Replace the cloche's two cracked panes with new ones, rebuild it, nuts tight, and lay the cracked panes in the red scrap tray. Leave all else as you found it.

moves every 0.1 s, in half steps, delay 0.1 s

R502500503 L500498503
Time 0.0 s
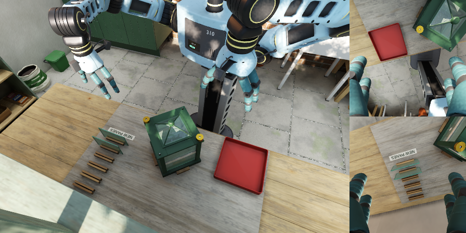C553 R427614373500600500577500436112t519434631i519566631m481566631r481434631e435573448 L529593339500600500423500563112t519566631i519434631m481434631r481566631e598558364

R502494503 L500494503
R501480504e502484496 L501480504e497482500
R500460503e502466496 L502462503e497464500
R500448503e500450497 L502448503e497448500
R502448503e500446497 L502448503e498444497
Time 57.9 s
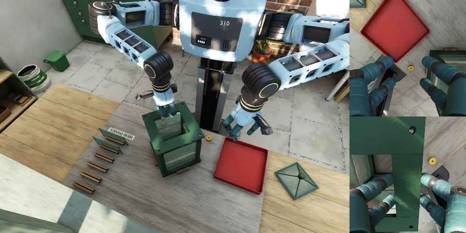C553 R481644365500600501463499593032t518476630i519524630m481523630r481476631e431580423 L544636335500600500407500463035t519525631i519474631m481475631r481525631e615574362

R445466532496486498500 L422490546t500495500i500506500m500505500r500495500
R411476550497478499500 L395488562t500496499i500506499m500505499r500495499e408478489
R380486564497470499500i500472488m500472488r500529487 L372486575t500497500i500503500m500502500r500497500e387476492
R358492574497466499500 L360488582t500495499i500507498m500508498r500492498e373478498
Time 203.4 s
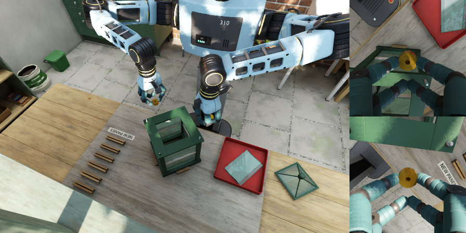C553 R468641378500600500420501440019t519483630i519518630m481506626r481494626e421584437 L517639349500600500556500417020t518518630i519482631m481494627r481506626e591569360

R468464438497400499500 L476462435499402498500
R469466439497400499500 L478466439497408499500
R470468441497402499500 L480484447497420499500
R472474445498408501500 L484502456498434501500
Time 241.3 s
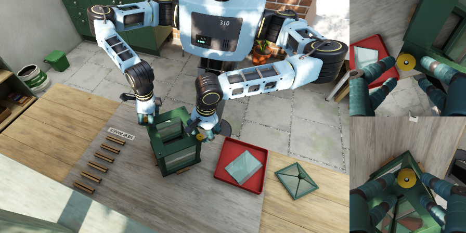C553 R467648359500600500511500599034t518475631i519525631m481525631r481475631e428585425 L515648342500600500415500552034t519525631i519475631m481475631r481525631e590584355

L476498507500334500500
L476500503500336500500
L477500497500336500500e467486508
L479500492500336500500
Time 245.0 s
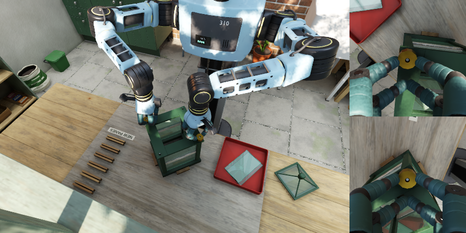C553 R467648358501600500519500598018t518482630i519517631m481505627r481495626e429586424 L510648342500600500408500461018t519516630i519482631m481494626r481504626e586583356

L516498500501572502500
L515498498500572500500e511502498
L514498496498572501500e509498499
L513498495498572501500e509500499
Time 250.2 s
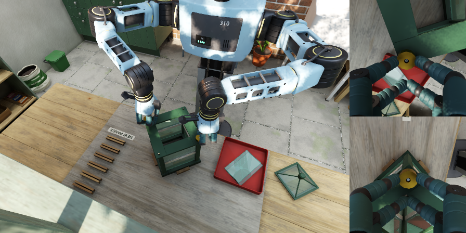C553 R467648358500600501535499594019t518483631i519518631m481505627r481495626e429586424 L517648337500600500496500600019t520516630i519481631m481494627r481504627e592588354

Ri498467482
Rt501512496i499479491m500490495r500510495 Lt499490496i500520492m500510495r500490495
Rt500502499i500496499m500498499r500502499 Lt500498499i500504499m500502499r500498499
Rt500498500i500502500m500502500r500498500 Lt500502500i500498500m500498500r500502500
Rt500496500i500503500m500504500r500496500 Lt500504500i500496500m500496500r500504500
Rt500492500i500507499m500511501r500489501 Lt500508500i500493499m500490501r500512501
Rt501490500i500509500m500515503r500485503 Lt499514501i500487500m500482503r500519503
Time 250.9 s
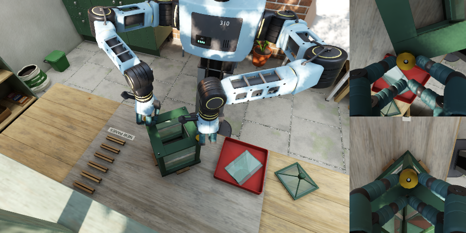C553 R467648358500600501535499594027t517479631i519522631m481510627r481490627e429585424 L517649337500600500497500600028t520520630i519477631m481489627r481509627e592588354

Rt501494500m500515503r500485503 Lt499510500i500490499m500482503r500519503
Ri500502500m500512503r500489503 Lt499506501i500496500r500515503
Rr500493502 Lt499501500m500492501
Rr500496501 Lr500505501
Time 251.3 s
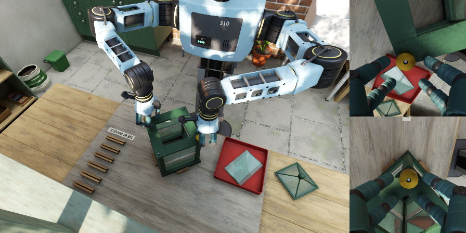C553 R467648358500600501536499593039t518473631i519528631m481525631r481476630e429585424 L517649337500600500497500600046t519530631i519468631m481473630r481527631e592588354

Rm500502500 Lm500497501
Rr500498500
R501492502m500501500 L503492501
R501476502 L504474502r500501500
R500454507 L507454500
R495432515 L520436498500498500500
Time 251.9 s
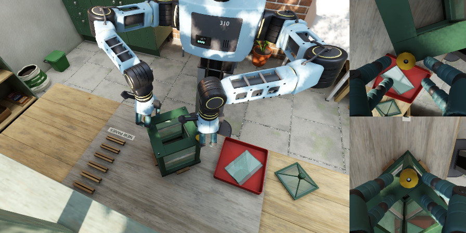C553 R467647358500600501536499593039t518473631i519527631m481526631r481473631e429585424 L517647337500600500497500600045t518530631i519469631m481470631r481530631e592587355

R487420533 L543438494500496500500
R473418557 L577464485500492500500
R460426586 L610498477500488500500
R446440617 L635532469500486500500
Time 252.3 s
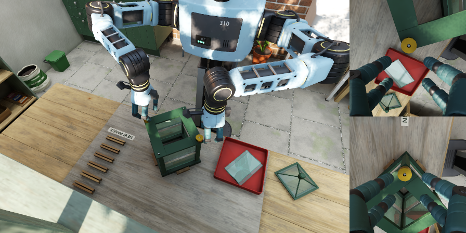C553 R464635363500600500536500593039t518473631i519527631m481527631r481473631e425581431 L524639336500600500495500600045t518530631i519469631m481470631r481530631e601585355

R436452640 L649554466500484500500e624528522
R430458653 L657566463502484499500e626528533
R428464654 L658570465502484499500
R433470643 L660570464502484499500
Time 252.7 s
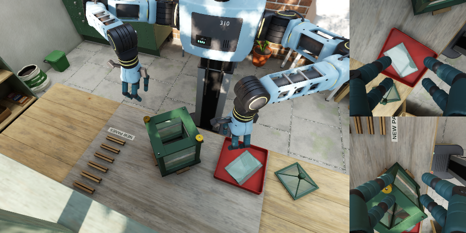C553 R454628382500600499536501593039t518473631i519527631m481527631r481473631e417583453 L546647331499600500487500599045t518530631i519469631m481470631r481530631e620589360

R443476624 L660572464499484498500
R456480595 L659572462499484498500
R470486567 L660574464499484498500
R484492540 L660572464499484498500
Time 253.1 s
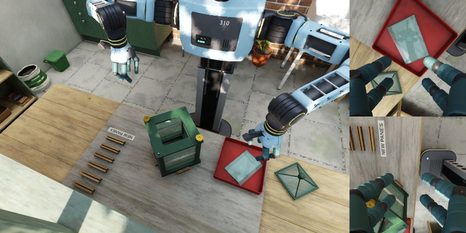C553 R445624400500600499536501593039t518473631i519527631m481527631r481473631e415588469 L570658325499600500478500598045t518530631i519469631m481470631r481530631e636595369

L660572464499484498500
L660572464499484498500
L654568465499484498500
L641562468499486498500
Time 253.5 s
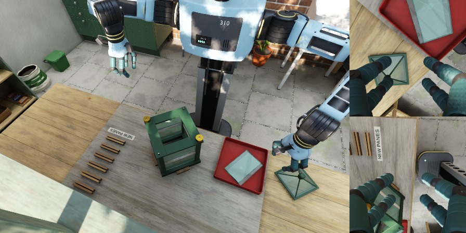C553 R443623403500600500536500593039t518473631i519527631m481527631r481473631e415589471 L594669320499600500470500595045t518530631i519469631m481470631r481530631e645599378

L619552474499488498500
L593540480499490498500
L564526486
L535514493
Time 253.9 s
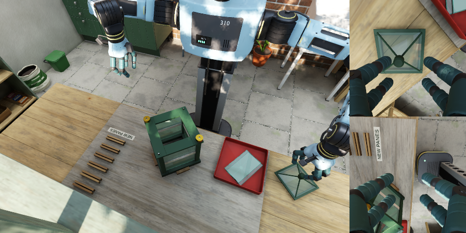C553 R443623403500600501536500593039t518473631i519527631m481527631r481473631e415589471 L612677316500600500464499593045t518530631i519469631m481470631r481530631e647600381

L517506497
hold
hold
hold
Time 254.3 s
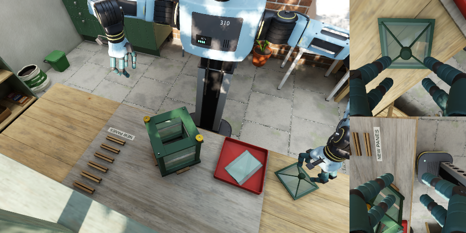C553 R443623403500600501536499593039t518473631i519527631m481527631r481473631e415589471 L616678315500600500463500593045t518530631i519469631m481470631r481530631e648601381

hold
hold
L499498503
R498500504 L497498502
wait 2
L499498503
hold
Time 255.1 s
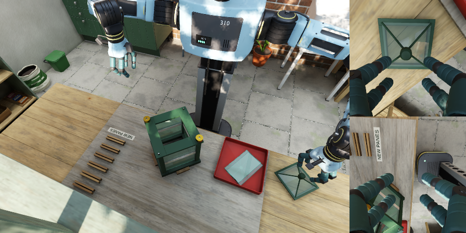C553 R443623404500600501536499593039t518473631i519527631m481527631r481473631e415589471 L615678315500600500463500593045t518530631i519469631m481470631r481530631e648601381

hold
L503512501
L506526499
L507540500
L507544500
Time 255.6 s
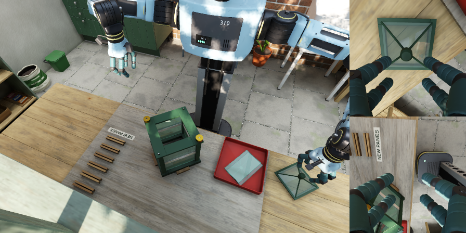C553 R443623404500600501536499593039t518473631i519527631m481527631r481473631e415589471 L616681315500600500463500593045t518530631i519469631m481470631r481530631e647601381

L504542500e490502487
L503536501
L501524502
hold
